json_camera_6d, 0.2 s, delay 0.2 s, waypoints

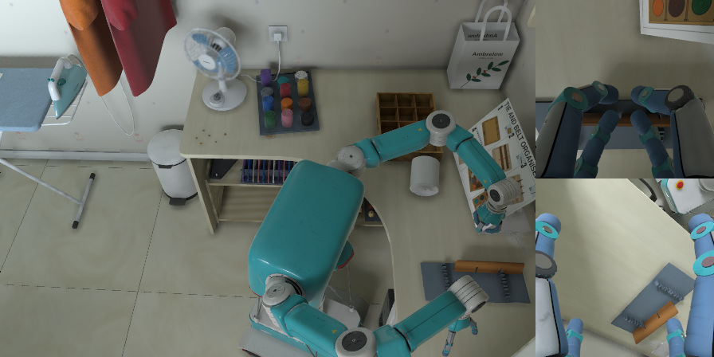R 479 395 1312, 6 58 81, 23 -80 56, 126, tips 0 -73 123, 72 0 123, 0 72 123, -72 0 123. L 731 162 1657, 6 58 81, 76 -56 34, 20, tips 0 17 123, 17 0 123, 0 -17 123, -17 0 123. Base. Camera 1621, -7 -58 -81
{"right": {"position": [0.479, 0.395, 1.312], "rotation": [-0.971, -0.149, 0.184, 0.228, -0.800, 0.555], "gripper": 0.126, "thumb": [0.000, -0.073, 0.123], "index": [0.072, 0.000, 0.123], "middle": [0.000, 0.072, 0.123], "ring": [-0.072, 0.000, 0.123]}, "left": {"position": [0.731, 0.162, 1.657], "rotation": [-0.649, -0.596, 0.473, 0.758, -0.558, 0.337], "gripper": 0.020, "thumb": [0.000, 0.017, 0.123], "index": [0.017, 0.000, 0.123], "middle": [0.000, -0.017, 0.123], "ring": [-0.017, 0.000, 0.123]}, "base": [0.000, 0.000, 0.000]}

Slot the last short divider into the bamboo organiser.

{"right": {"position": [0.479, 0.395, 1.312], "rotation": [-0.971, -0.146, 0.188, 0.227, -0.803, 0.551], "gripper": 0.126, "thumb": [0.000, -0.073, 0.123], "index": [0.072, 0.000, 0.123], "middle": [0.000, 0.072, 0.123], "ring": [-0.072, 0.000, 0.123]}, "left": {"position": [0.752, 0.231, 1.626], "rotation": [-0.662, -0.581, 0.473, 0.747, -0.564, 0.353], "gripper": 0.021, "thumb": [0.000, 0.018, 0.123], "index": [0.017, 0.000, 0.123], "middle": [0.000, -0.017, 0.123], "ring": [-0.017, 0.000, 0.123]}, "base": [0.000, 0.000, 0.000]}
